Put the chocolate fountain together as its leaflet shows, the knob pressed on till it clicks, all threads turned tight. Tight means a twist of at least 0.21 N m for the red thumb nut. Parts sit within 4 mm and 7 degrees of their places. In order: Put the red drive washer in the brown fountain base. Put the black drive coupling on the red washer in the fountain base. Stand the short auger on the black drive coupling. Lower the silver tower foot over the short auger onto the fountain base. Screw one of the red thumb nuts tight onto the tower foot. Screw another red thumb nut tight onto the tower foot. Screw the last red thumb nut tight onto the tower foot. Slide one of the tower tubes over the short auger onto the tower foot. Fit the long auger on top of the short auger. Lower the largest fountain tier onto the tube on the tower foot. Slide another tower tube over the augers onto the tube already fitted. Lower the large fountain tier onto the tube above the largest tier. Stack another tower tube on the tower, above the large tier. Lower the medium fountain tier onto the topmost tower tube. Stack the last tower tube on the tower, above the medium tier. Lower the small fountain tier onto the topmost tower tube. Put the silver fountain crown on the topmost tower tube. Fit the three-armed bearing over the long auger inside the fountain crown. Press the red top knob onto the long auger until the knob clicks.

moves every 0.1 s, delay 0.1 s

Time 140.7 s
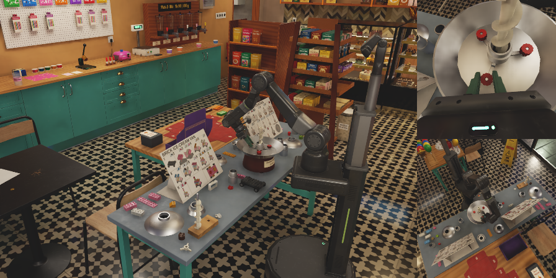C524 R571741766560579486477500403027e575624729

hold
R500499498500510500500
R500499497500521500500
R500499497500526500500
R500499497500527500500
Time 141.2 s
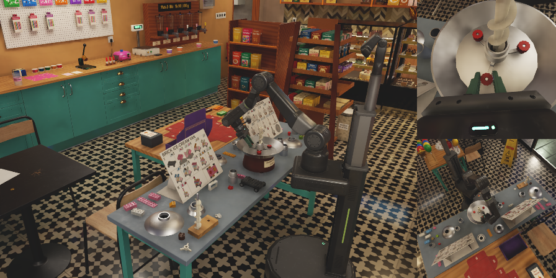C524 R570741765558579479465500406027e576625731

R500499497501527500500
R500499497500527500500
R499499498500526500500
R499499498501525500500
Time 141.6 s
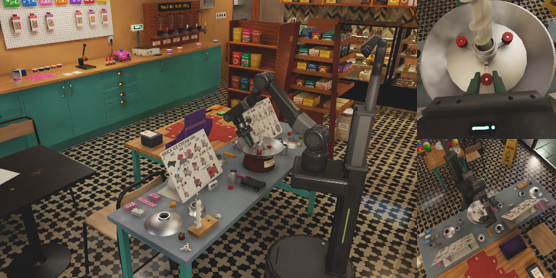C524 R570741764545579458432500427027e580626738

R498499499501527500500
R498499499500526500500
R499499499500516500500
hold
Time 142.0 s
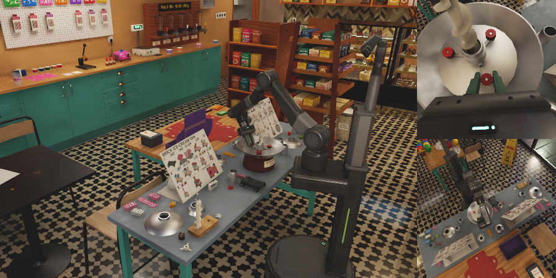C524 R569741764526578444409500458027e586625744

hold
R501499500501501500517
hold
hold
hold
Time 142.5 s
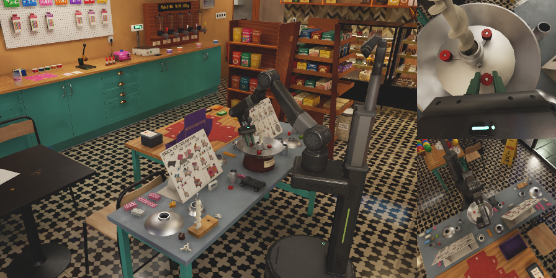C524 R569741764525579443408500460027e586625744

hold
hold
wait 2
R498497503
R495493509
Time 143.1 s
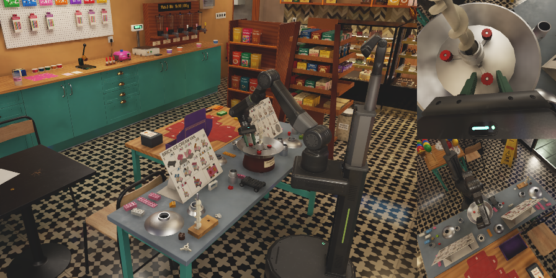C524 R569741764524579444408500461044e586625744

R492484517
R492476523500501500526
R500467528503502501500
R512463531506504502500
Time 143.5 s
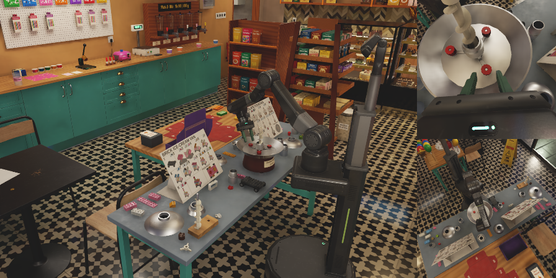C524 R566733773524579444408500462044e589624745

R528467531509507504500
R540477529512510505500
R548486527515512504500
R551494524516512503500
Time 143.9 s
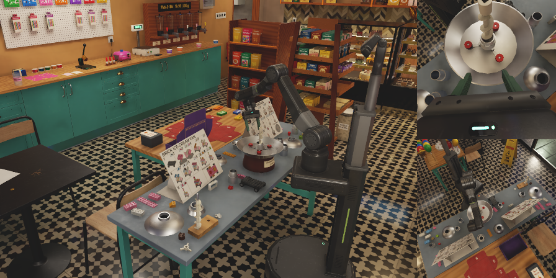C524 R580720787512588455404500473070e605612744

R553503519516512503500
R554510516516512503500
R554518511515512502500
R552526507515512500500
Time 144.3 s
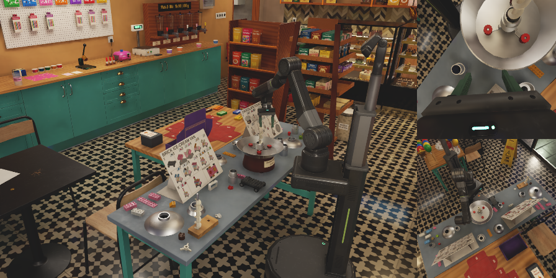C524 R600722795503596473401500490070e616605742

R547533503513511500500
R542537500511509500500
R535537497509507499500
R527532496507505499500
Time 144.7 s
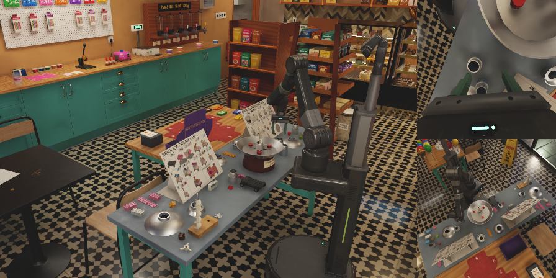C524 R621736797499600492400499507070e625604745

R517522496505503499500
R511513497503502499500
R505506498
hold
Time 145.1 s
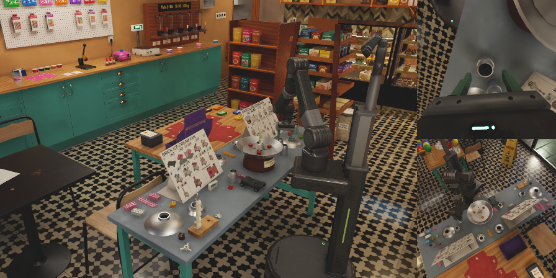C524 R630747796500600499401500512070e627607750

hold
hold
hold
R500506499
R500513500
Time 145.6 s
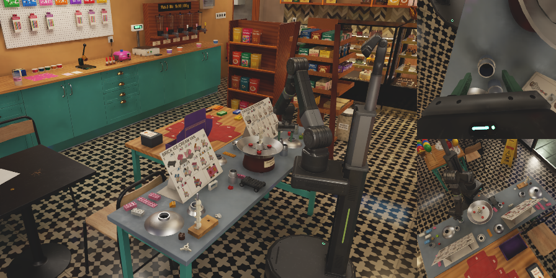C524 R630747796500600500401500512070e627608750

R500521500
R500524500501500500500
R500522499
R500515499
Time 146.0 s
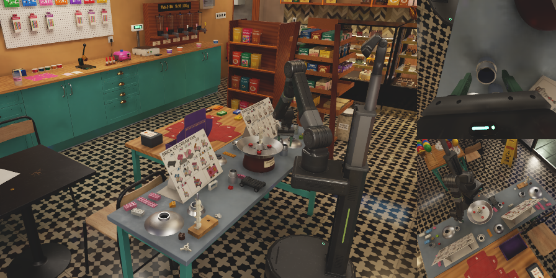C524 R630757796500600500401500512070e625613756

R500507499
hold
hold
R501499499500500500460
R501500499500500500460
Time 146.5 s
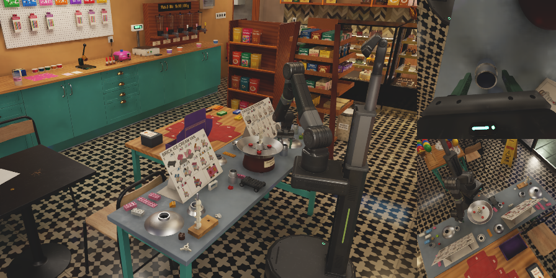C524 R630760796500600500401500512070e624616759

R500500499500500500460
hold
R500499499500500500460
R500499500500500500460
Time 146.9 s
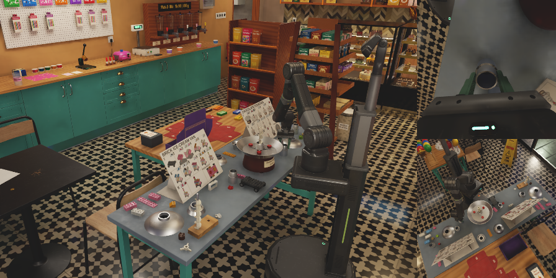C524 R631760796500600500401500512047e624617759

R500499500500500500490
R500499499501500500490
R500499499501500500490
hold
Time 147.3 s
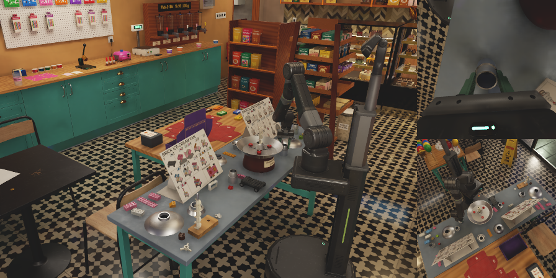C524 R630760796500600501401500512047e624616759

hold
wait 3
R500492499
R500483499500501500500
R501469496
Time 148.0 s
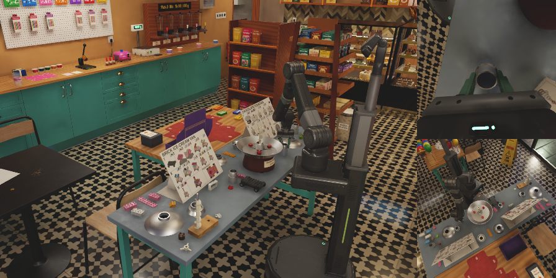C524 R630757796500600501401500513047e625614756

R500455494500501500500
R499444491500503500500
R497439488499504500500
R492439485499504501500
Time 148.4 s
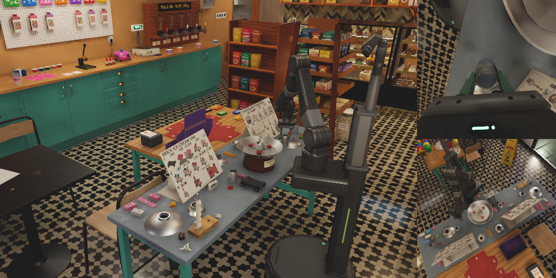C524 R630734792500600500401500517047e630599739

R488440483500503500500
R483442480500504500500
R477444478500504500500
R471448476499504500500
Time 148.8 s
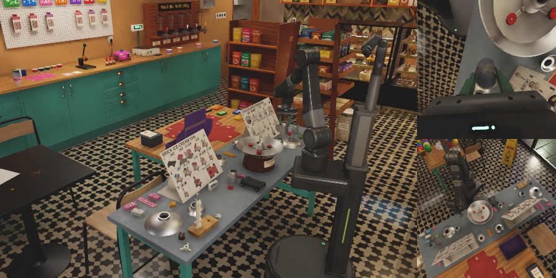C524 R622708784500600500402500522047e634588716

R466453473499504500500
R460459471500505501500
R456465468500505501500
R453474466500505500500
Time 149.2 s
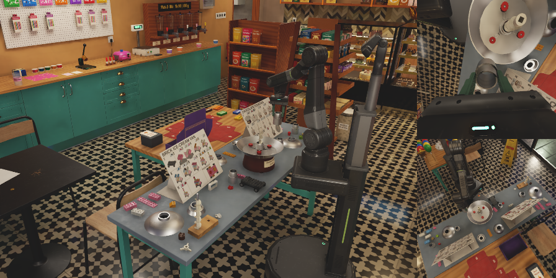C524 R606690772500600500404500529047e637584699

R451482466500505500500
R453492467500505501500
R460500471500504501500
R472504479500503500500
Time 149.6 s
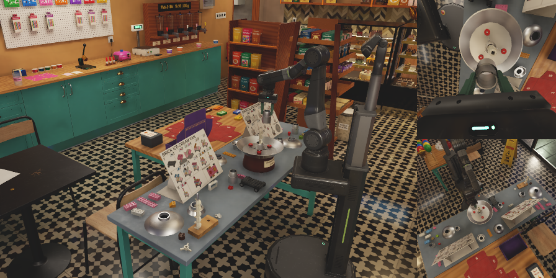C524 R588686759500600501406500535047e636583694

R483505487500502500500
R492503494
hold
hold
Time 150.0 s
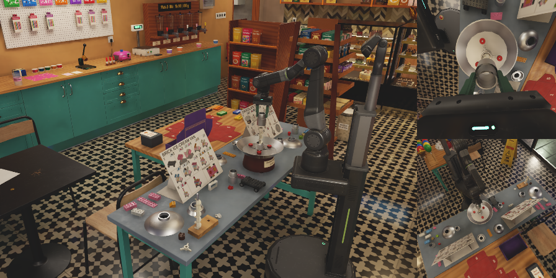C524 R581687755500600501407500537047e634583693

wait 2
R500506499
R500513499
R500520500
R501526500
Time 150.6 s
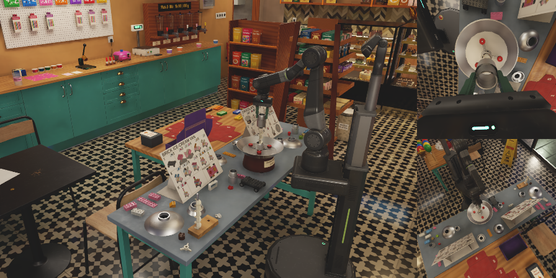C524 R581691755500600501407500537047e631584695

R501533500
R501537499
R500536499
R500531499
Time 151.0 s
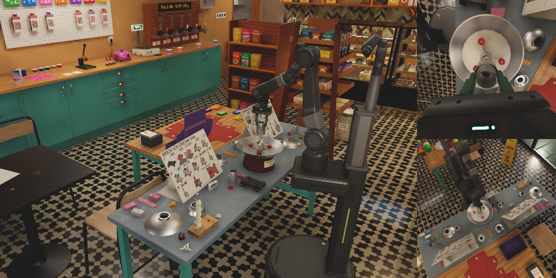C524 R581707755500600500407500537047e623586702

R501523499
R501516499
R501513499
R501512499
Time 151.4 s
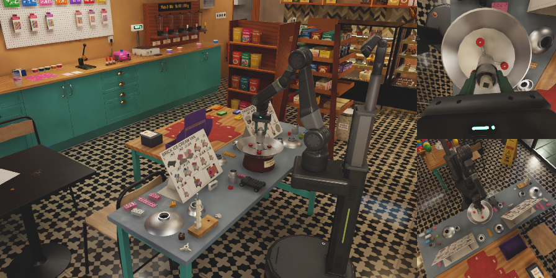C524 R581716755500600501407500537047e618588705

R500511500
R501509500
R501505500
hold
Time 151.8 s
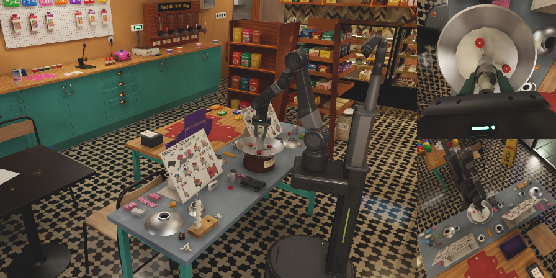C524 R581721755500600500407500537047e615590708

hold
R501501500501500500516
hold
hold
hold
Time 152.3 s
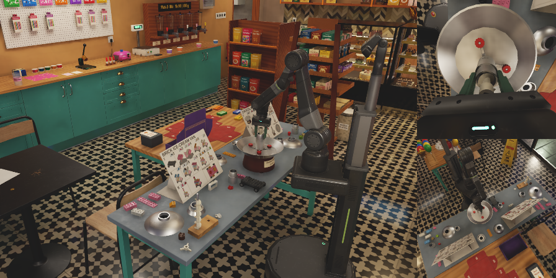C524 R581722755500600500407500537063e615590708

hold
hold
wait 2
R500495499
R500488499
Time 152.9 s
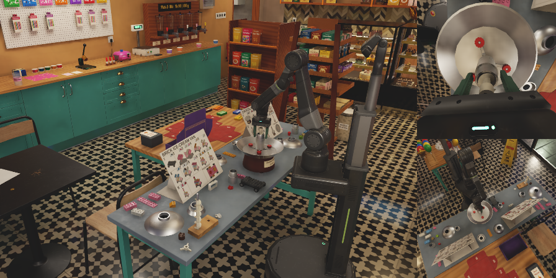C524 R582722755500600501407500537063e615590708

R500477499
R500467500
R501463499
R501465499
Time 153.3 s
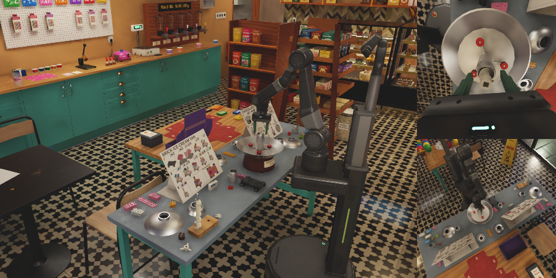C524 R581712755500600501407500537063e621587703

R500474499
R500484499
R500493499
hold
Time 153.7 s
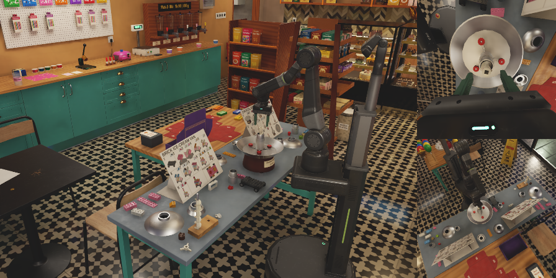C524 R581700755500600501407500537063e628585698

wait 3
R501500500
hold
R500500500
hold
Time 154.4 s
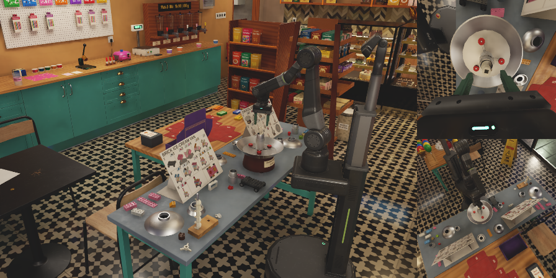C524 R581701755500600501407500537063e628585698

hold
R497500493500500500471
R493500486
R486501474
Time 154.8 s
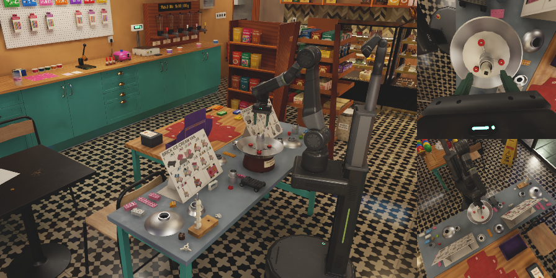C524 R580701752500600501407500537063e628585697

R479501463
R473501454
R470501448
R469501445
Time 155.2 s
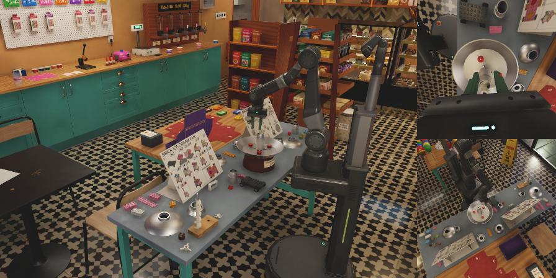C524 R568701733501600501407500537034e627584691

R469501445
R469501445499501501500
R469500445
R470500445
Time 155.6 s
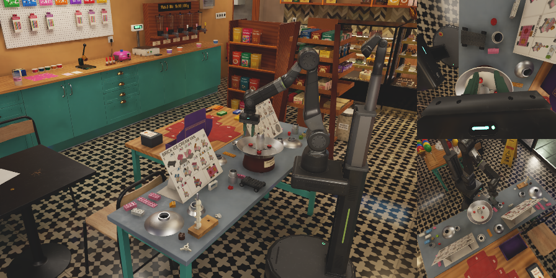C524 R554702709500600501408500538034e622585685

R470500445
R470500444
R469500444
R470501445
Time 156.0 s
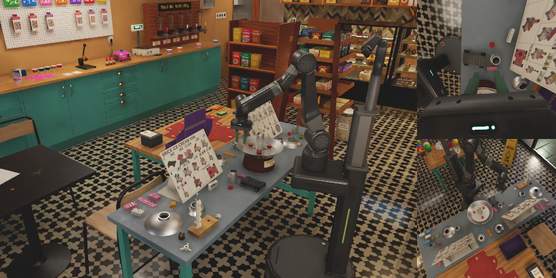C524 R541702685500600501408500538034e614587678

R470501445
R470500445
R470501445
R470501445
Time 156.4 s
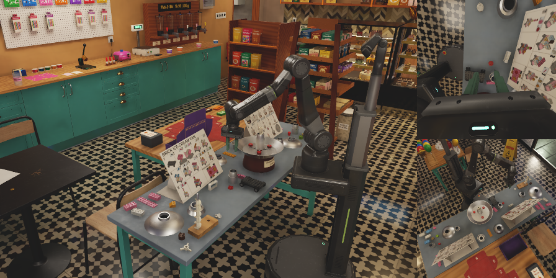C524 R529702664500600501408500538034e606591671

R470502445
R471502445
R471503446
R471503446
